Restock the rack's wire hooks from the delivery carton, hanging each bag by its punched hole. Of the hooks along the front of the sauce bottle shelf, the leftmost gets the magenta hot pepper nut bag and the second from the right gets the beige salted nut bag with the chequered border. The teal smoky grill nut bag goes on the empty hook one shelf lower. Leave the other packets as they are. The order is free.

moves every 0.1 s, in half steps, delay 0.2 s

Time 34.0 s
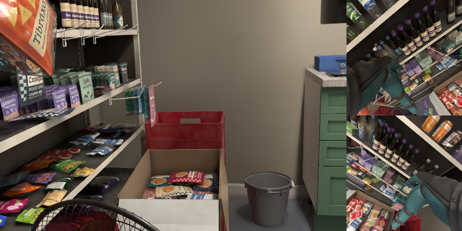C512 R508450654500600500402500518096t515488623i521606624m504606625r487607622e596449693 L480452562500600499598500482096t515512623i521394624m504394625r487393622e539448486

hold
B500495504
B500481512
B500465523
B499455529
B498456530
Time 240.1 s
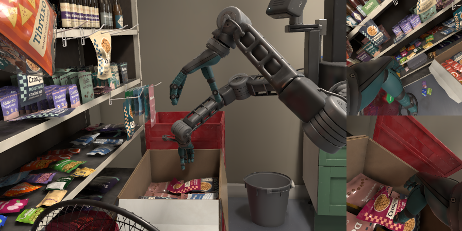C512 R504656693501600500521500598085t515497624i521596625m504596625r488598622e573564697 L512544511500600500600500492096t515512623i521394624m504394625r487393622e583552455

hold
R499516498500496500500t500507500i500495500m500495500r500496500
R498534497501492502500
R500544496501490502500i500495500m500495500r500496500
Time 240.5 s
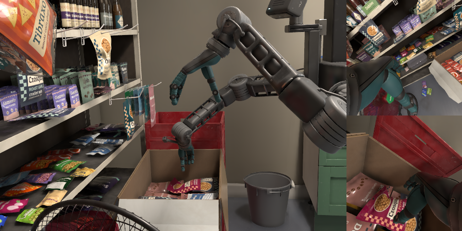C512 R504656693501600500521500598084t515497624i521596625m504596625r488597622e573565696 L512544511500600500600500492096t515512623i521394624m504394625r487393622e583552455

R500544496500488500500t500503500i500499500m500499500r500495500
R501540497500490500500t500509500i500496500m500497500
R499534498501490502500t500501500i500498500m500498500
R499528498501492502500i500499500
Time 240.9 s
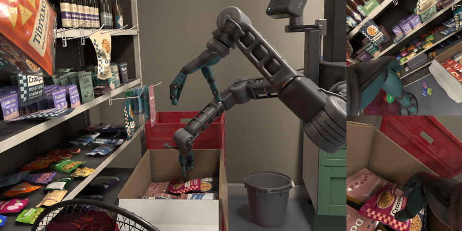C512 R504666692501600500513500599072t515504624i521591625m504591625r488591622e572569695 L512544511500600500600500492096t515512623i521394624m504394625r487393622e583552455

R500522496500494500500t500496500
R499512498
hold
hold
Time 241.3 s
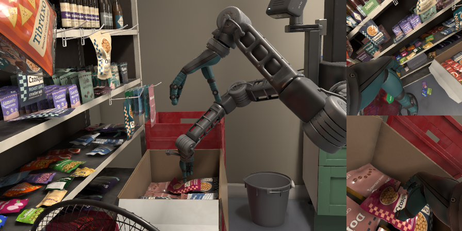C512 R504671692500600500508500600069t515505624i521589625m504589625r488590622e572571693 L512544511500600500600500492096t515512623i521394624m504394625r487393622e583552455

hold
R500502500
R500508500
R501512497
R502512499
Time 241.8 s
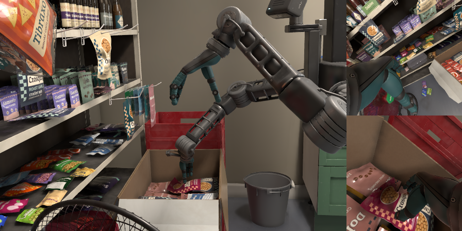C512 R504672692500600500508500600070t515505624i521589625m504589625r488590622e572572693 L512544511500600500600500492096t515512623i521394624m504394625r487393622e583552455

R500510500
R498510501
R500512500
R500512500
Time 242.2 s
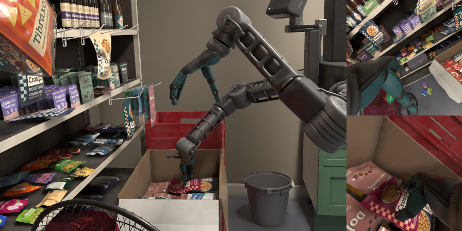C512 R504674692500600501508499600070t515505624i521589625m504589625r488590622e572573692 L512544511500600500600500492096t515512623i521394624m504394625r487393622e583552455

R500512500
R500510500
R500510500
R500512500
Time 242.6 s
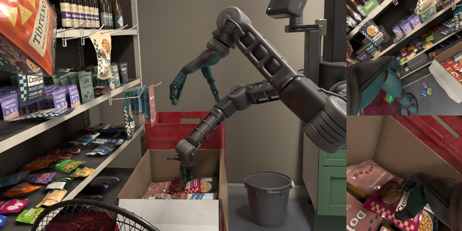C512 R504677692500600500508500600070t515505624i521589625m504589625r488590622e571575691 L512544511500600500600500492096t515512623i521394624m504394625r487393622e583552455

R500512500
R500512500498500501500
R500512500
R502512499
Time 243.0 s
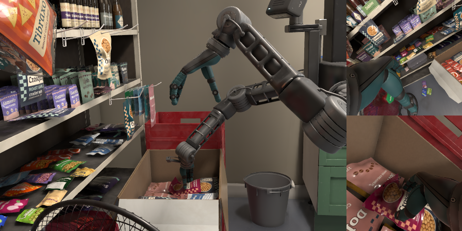C512 R504679692500600500508500600070t515505624i521589625m504589625r488590622e571577690 L512544511500600500600500492096t515512623i521394624m504394625r487393622e583552455

R502512499
R500512500
hold
R502504499
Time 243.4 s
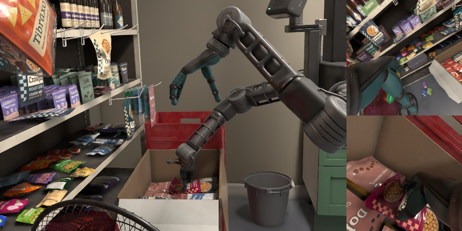C512 R504681692500600500508500600070t515505624i521589625m504589625r488590622e571578689 L512544511500600500600500492096t515512623i521394624m504394625r487393622e583552455

Rr500501500
hold
hold
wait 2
Rr499500500
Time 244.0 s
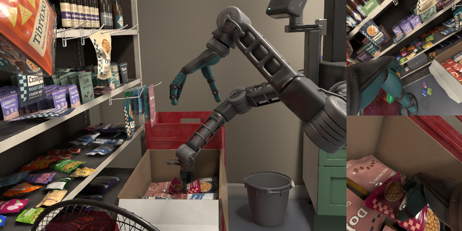C512 R504682692500600500508500600070t515505624i521589625m504589625r487590621e571578689 L512544511500600500600500492096t515512623i521394624m504394625r487393622e583552455

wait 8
Rr500499500
hold
Rt500506500i500495500m500495500r500495500
hold
Rt500506500m500495500r500495500
Rt500505500i500495500m500495500r500495500
Rt500505500i500495500m500495500r500495500
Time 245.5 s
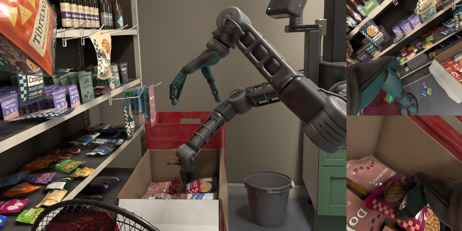C512 R504682692500600500508500600062t515509624i521585625m504586625r487587621e571578689 L512544511500600500600500492096t515512623i521394624m504394625r487393622e583552455

Ri500495500m500495500r500495500
Rt500504500i500495500m500495500r500495500
Rt500504500i500495500m500495500r500495500
Rt500504500i500495500m500495500r500495500
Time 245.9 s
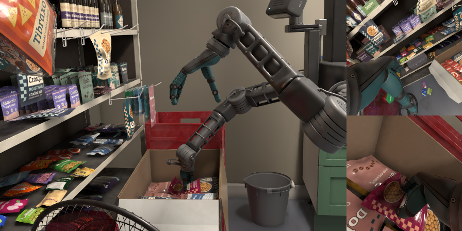C512 R504682692500600500508500600053t515513624i521581626m504582625r488583621e571578689 L512544511500600500600500492096t515512623i521394624m504394625r487393622e583552455

Rt500504500i500495500m500495500r500495500
Rt500504500i500495500m500494500r500495500
Ri500494500m500494500r500495500
Rt499499500i500494500m500494499r500495500
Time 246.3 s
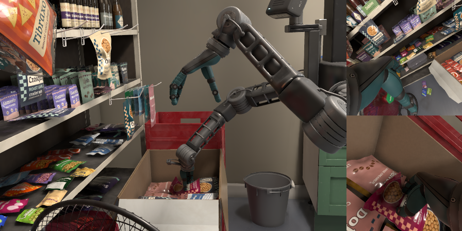C512 R504682692500600500508500600045t516516624i521575626m504578626r488579622e571578689 L512544511500600500600500492096t515512623i521394624m504394625r487393622e583552455

Ri500494500m500493499r500495500
Ri500494500r500495500
Ri500493500m500494500r500495500
Rt500501500i500493500m500494500r500495500
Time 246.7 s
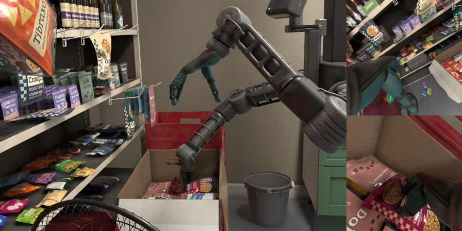C512 R504682692500600500508500600041t515515624i521569626m504572626r488574622e571578689 L512544511500600500600500492096t515512623i521394624m504394625r487393622e583552455

Ri500493500m500494500r500495500
Ri500492499m500493499r499495500
Ri500492499m500493499r499495500
Ri500492499m500493499r500494500
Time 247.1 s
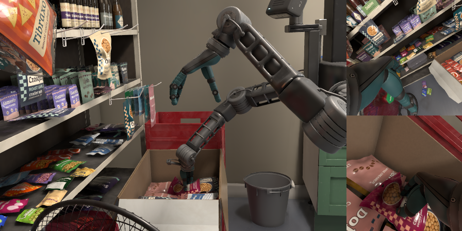C512 R504682692500600500508500600036t515514625i521562626m504567626r488570622e571578689 L512544511500600500600500492096t515512623i521394624m504394625r487393622e583552455

Ri500493500m500494500r500494500
Ri500493500m500494500r500494500
Ri500493499m500493499r500493499
Ri500492498m500492499r500493499
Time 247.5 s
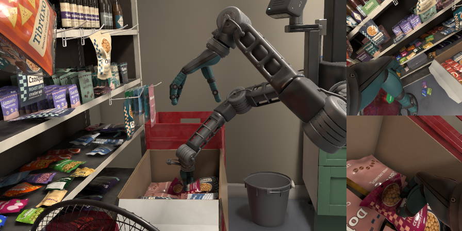C512 R504682692500600500508500600029t515513625i521555626m504561626r487565622e571578689 L512544511500600500600500492096t515512623i521394624m504394625r487393622e583552455

Rm500492499r500493499
Rm501493499r500494500
Rm501492499r500494500
Rt500509500i499499500m501497499r500489499
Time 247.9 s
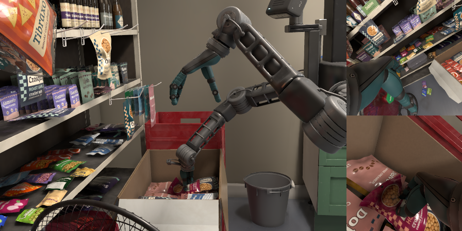C512 R504682692500600500508500600023t515513625i521548625m503554627r487558622e571578689 L512544511500600500600500492096t515512623i521394624m504394625r487393622e583552455

Rt500517498i499495498m500496497
Rt501524496i499490496m500494496
Rt501525494i499489495m500492496
Rt501521495m501492497
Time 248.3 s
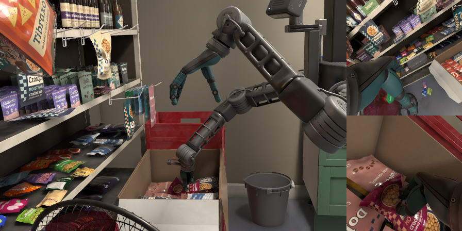C512 R504682692500600500508500600013t515520625i521546624m504550625r487550622e571578689 L512544511500600500600500492096t515512623i521394624m504394625r487393622e583552455

Ri498493497
Rt501518496m501494498
Rt501518495
Rt501519495
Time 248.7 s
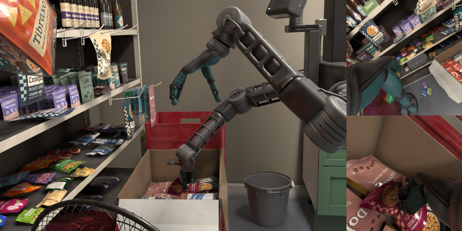C512 R504682692500600500508500600003t515527624i523544623m505546624r487548622e571578689 L512544511500600500600500492096t515512623i521394624m504394625r487393622e583552455

hold
hold
hold
hold
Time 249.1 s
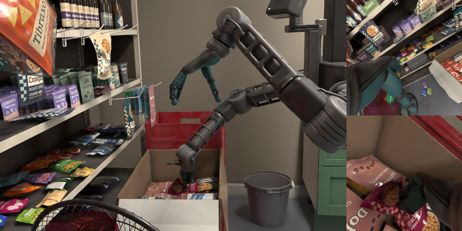C512 R504682692500600500508500600003t515527624i523544623m505546625r487547621e571578689 L512544511500600500600500492096t515512623i521394624m504394625r487393622e583552455

Rt501519495
hold
hold
hold
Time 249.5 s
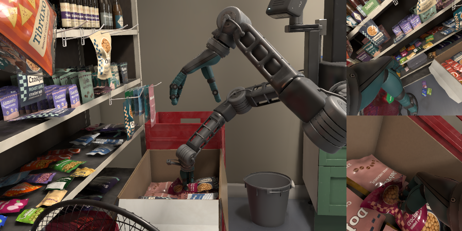C512 R504682692500600500508500600002t515527624i523544623m505545625r487547621e571578689 L512544511500600500600500492096t515512623i521394624m504394625r487393622e583552455

hold
hold
hold
hold
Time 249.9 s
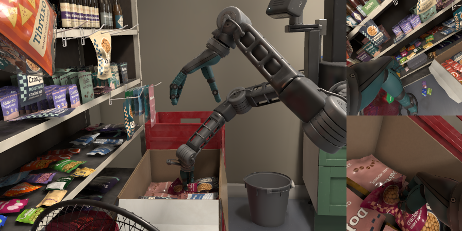C512 R504682692500600500508500600002t515528624i523544623m505545625r487547621e571578689 L512544511500600500600500492096t515512623i521394624m504394625r487393622e583552455

hold
hold
R499486498
R499472498
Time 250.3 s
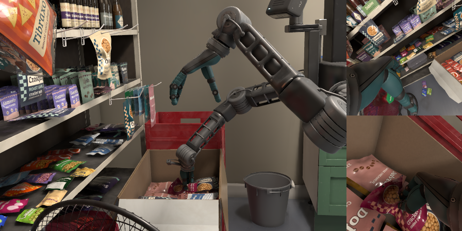C512 R504682692500600500508500600002t515528624i523544623m505545625r487547621e571578689 L512544511500600500600500492096t515512623i521394624m504394625r487393622e583552455

R499462498
R497458499
R497454499
R499454498
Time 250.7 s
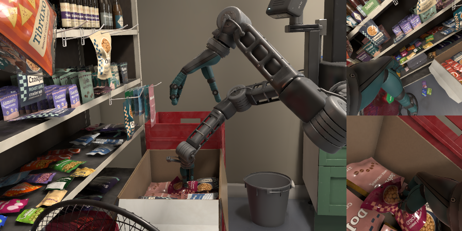C512 R504676691500600500508500600002t515528624i522543623m505546625r487547621e572574692 L512544511500600500600500492096t515512623i521394624m504394625r487393622e583552455

R499456498
R499460498
R499474498
hold
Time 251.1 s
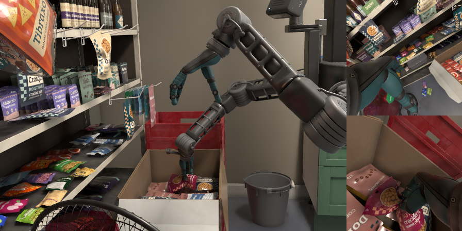C512 R504667691499600500508500600002t515528624i522543623m505546625r487547621e573568695 L512544511500600500600500492096t515512623i521394624m504394625r487393622e583552455

hold
hold
hold
hold
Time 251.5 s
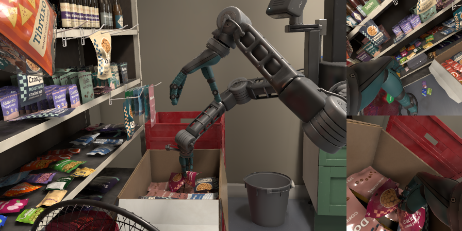C512 R504665691500600500508500600002t514528624i522543623m505546625r487547621e573568696 L512544511500600500600500492096t515512623i521394624m504394625r487393622e583552455

hold
hold
hold
hold
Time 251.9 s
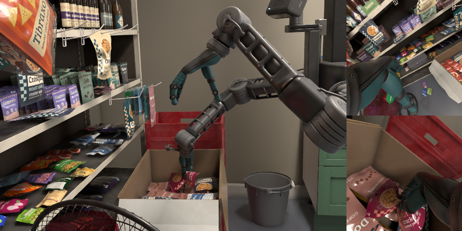C512 R504665691500600500508500600002t515528624i522543623m505545625r487547621e573568696 L512544511500600500600500492096t515512623i521394624m504394625r487393622e583552455

hold
hold
Rt502519494
hold
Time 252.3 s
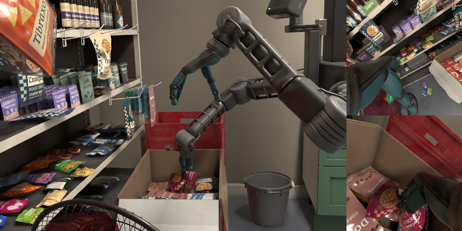C512 R504665691500600500508500600002t515527624i522543623m505545625r487547621e573568696 L512544511500600500600500492096t515512623i521394624m504394625r487393622e583552455

hold
hold
hold
hold
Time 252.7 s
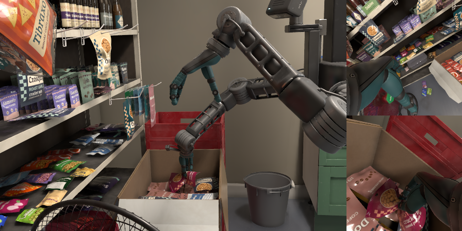C512 R504665691500600500508500600002t515528624i522543623m505545625r487547621e573568696 L512544511500600500600500492096t515512623i521394624m504394625r487393622e583552455

hold
hold
hold
hold
hold
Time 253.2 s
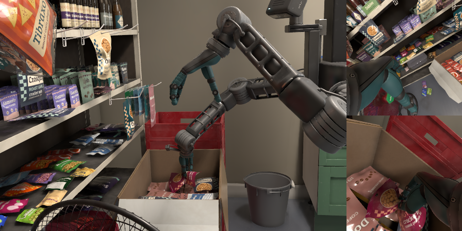C512 R504665691500600500508500600002t515527624i522543623m505545625r487547621e573568696 L512544511500600500600500492096t515512623i521394624m504394625r487393622e583552455

hold
hold
hold
hold
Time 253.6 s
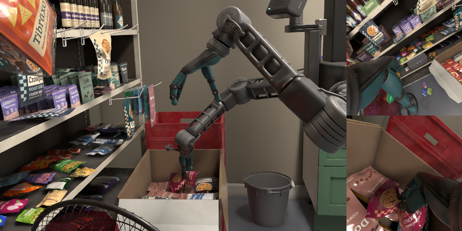C512 R504665691500600500508500600002t515527624i522543623m505545625r487547621e573568696 L512544511500600500600500492096t515512623i521394624m504394625r487393622e583552455

hold
hold
hold
hold
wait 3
